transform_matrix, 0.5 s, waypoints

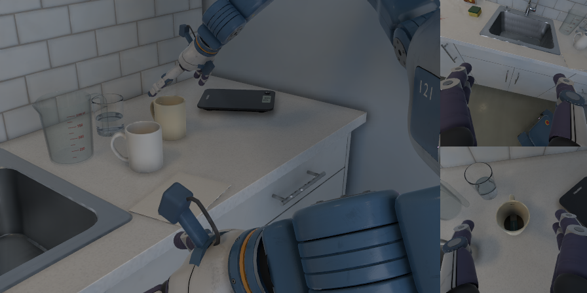R 552 -525 145, 43 -52 -73, -77 -64 0, 126, tips 0 -75 146, 12 74 147, -12 74 147. L 594 291 208, 64 -56 -52, -59 -80 12, 126, tips 0 75 145, 12 -74 147, -12 -74 147. Camera 548 678 527, -7 -91 -42, -100 9 -1
right matrix: 0.474 -0.766 0.435 0.552 -0.561 -0.643 -0.522 -0.525 0.679 0.003 -0.734 0.145; gripper: 0.126; thumb: 0.000 -0.075 0.146; index: 0.012 0.074 0.147; middle: -0.012 0.074 0.147
left matrix: 0.483 -0.594 0.643 0.594 -0.234 -0.795 -0.559 0.291 0.844 0.120 -0.523 0.208; gripper: 0.126; thumb: 0.000 0.075 0.145; index: 0.012 -0.074 0.147; middle: -0.012 -0.074 0.147

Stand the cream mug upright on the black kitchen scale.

right matrix: 0.431 -0.812 0.393 0.565 -0.597 -0.583 -0.551 -0.535 0.677 0.003 -0.736 0.098; gripper: 0.093; thumb: 0.000 -0.057 0.146; index: 0.012 0.051 0.147; middle: -0.012 0.051 0.147
left matrix: 0.485 -0.594 0.642 0.594 -0.234 -0.795 -0.559 0.291 0.843 0.121 -0.525 0.208
